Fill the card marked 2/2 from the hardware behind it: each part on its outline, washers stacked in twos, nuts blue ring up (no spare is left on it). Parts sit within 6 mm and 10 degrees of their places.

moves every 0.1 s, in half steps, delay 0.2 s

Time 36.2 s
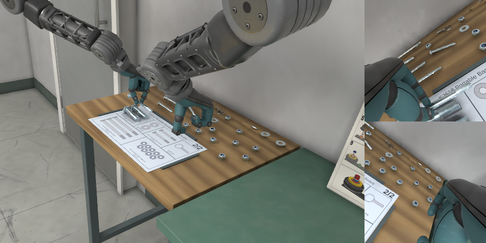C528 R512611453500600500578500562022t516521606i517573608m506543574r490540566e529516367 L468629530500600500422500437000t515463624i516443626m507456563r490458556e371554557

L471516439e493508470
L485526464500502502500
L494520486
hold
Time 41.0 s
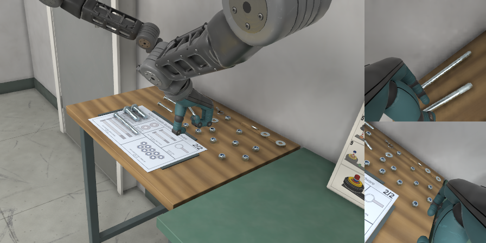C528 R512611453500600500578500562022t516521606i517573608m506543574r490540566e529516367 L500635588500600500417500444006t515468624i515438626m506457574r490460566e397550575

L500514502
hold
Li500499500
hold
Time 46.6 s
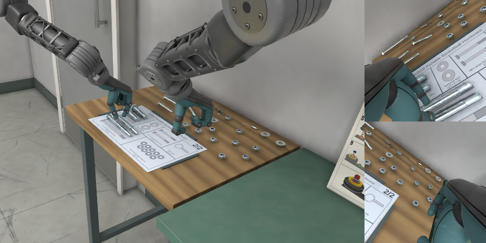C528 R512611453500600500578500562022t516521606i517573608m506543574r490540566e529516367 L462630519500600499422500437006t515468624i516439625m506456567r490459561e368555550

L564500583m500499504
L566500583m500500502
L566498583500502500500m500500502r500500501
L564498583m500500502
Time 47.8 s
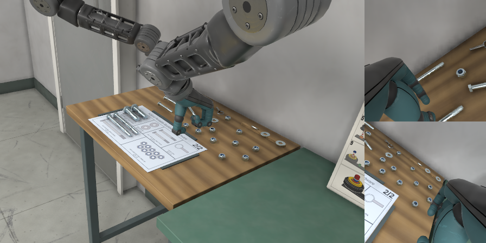C528 R512611453500600500578500562022t516521606i517573608m506543574r490540566e529516367 L503629571501600501422502438006t515468624i516439625m506456574r490460566e396554569

L545506557500502498500
L529514537
L510512518
hold
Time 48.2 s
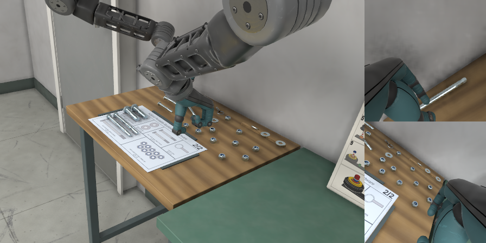C528 R512611453500600500578500562022t516521606i517573608m506543574r490540566e529516367 L513631585502600501421502439006t515468624i516439625m506456574r490460566e405553571

hold
hold
hold
L512506504
L522514510502498498500
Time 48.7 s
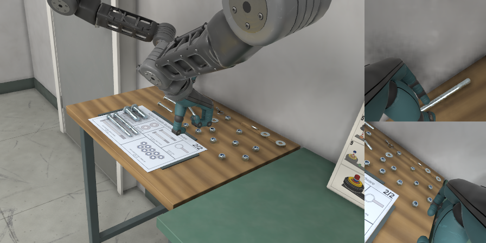C528 R512611453500600500578500562022t516521606i517573608m506543574r490540566e529516367 L513631585502600501421502439006t515468624i516439625m506456574r490460566e406553571

L526526510
L522534508502498498500e532506487
L514532506502498498500e524504490
L504524504
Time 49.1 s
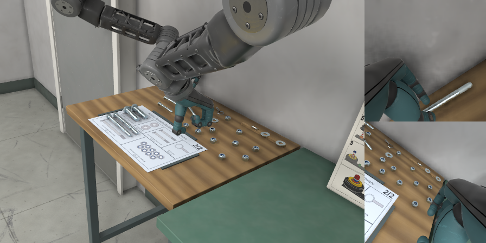C528 R512611453500600500578500562022t516521606i517573608m506543574r490540566e529516367 L518636587503600502422504438006t515468624i516439625m506456574r490460566e412555569

L500512500
hold
Lt501499500
Lm499500501
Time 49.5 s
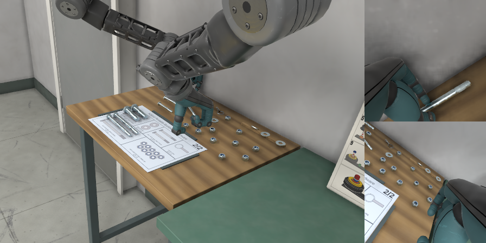C528 R512611453500600500578500562022t516521606i517573608m506543574r490540566e529516367 L519639587504600503422505437006t514469624i516439625m507457574r490460566e414555568

Lt501495500i500505500
hold
Lt501494500i501505500
Lt500494500i500499500
Lt501496500
Lt501495498i501506498m501500499
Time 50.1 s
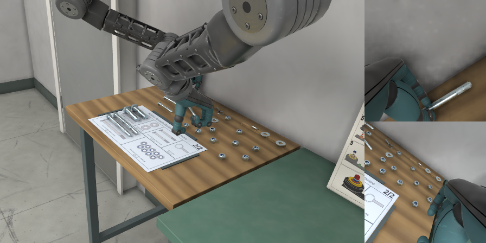C528 R512611453500600500578500562022t516521606i517573608m506543574r490540566e529516367 L519639587504600503422505437001t515466625i516443626m506457574r490460566e414555568

Lt501491497i501511497m501500497r500500497
Lt501489496i502512496
L498502502m500500497r500500497
L498490502m500500497r500500497
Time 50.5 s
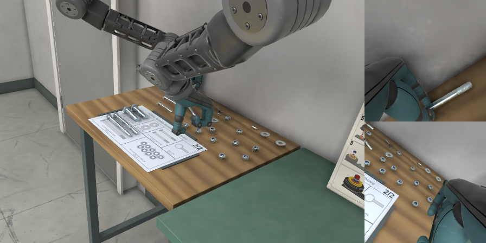C528 R512611453500600500578500562022t516521606i517573608m506543574r490540566e529516367 L519639587504600503422505437000t515464625i516445625m507457572r490460564e414555568

L496472498m500500497
L488452484t501489496m500500497r500500497
L471446467
L451464443m500500497r500499497
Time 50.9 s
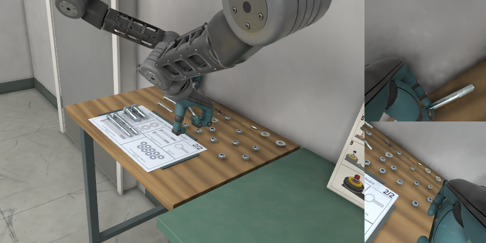C528 R512611453500600500578500562022t516521606i517573608m506543574r490540566e529516367 L518635587504600503422505437000t514464624i517445625m507457569r490460561e410555569

L437488425e438502495
L432500415498502502500t502489497m500500497r500499498
L432500417
L430500417
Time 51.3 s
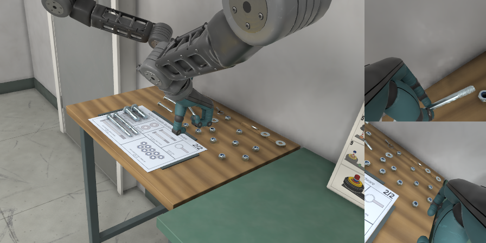C528 R512611453500600500578500562022t516521606i517573608m506543574r490540566e529516367 L505629571503600502422504438000t514463624i517445625m507457565r490458557e397555569

L428500415498500502500m500499499r500499499
L430500417e450500479
L432500417e454498481
L432502417500500502500e456498477
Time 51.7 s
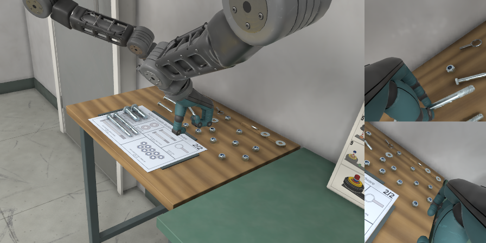C528 R512611453500600500578500562022t516521606i517573608m506543574r490540566e529516367 L491629555503600501422503438000t514463624i517445625m507456563r490458556e385555563

L430502415
L430500417498502502500
L430500417
L430500417e461496471
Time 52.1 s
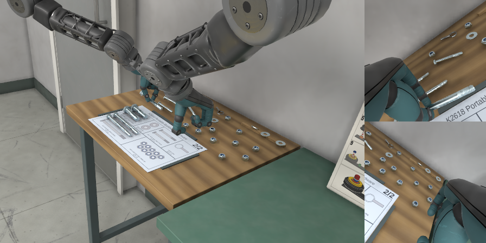C528 R512611453500600500578500562022t516521606i517573608m506543574r490540566e529516367 L476629537502600501422502438000t514463624i517445625m507456563r490457556e374555557

L430502415500500502500t503489496m500499499e465496469
L432502419e467496467
L437504423498500502500
L455516445
